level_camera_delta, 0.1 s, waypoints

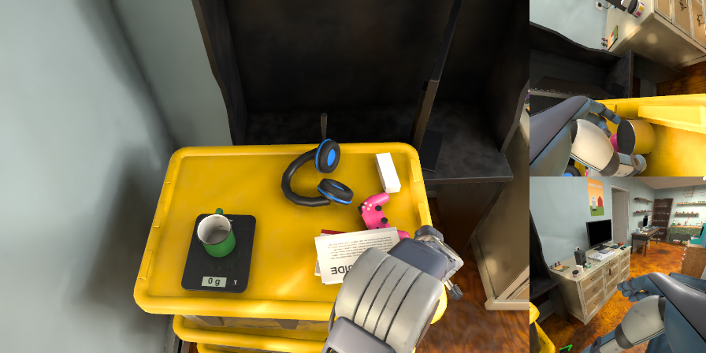R 223 559 -252, -7 65 76, 99 -3 11, 81, tips 13 -10 103, 18 89 104, 3 90 105, -11 90 102. L 261 903 431, -26 94 21, -62 0 -78, 35, tips 12 -7 104, 13 -72 105, 5 -36 62, -8 -34 55. Camera 1963, -9 79 60, 99 12 0

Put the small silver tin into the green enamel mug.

R499500500500500500500 L499498501483500481501t500500500i500500500m500500500r500500500
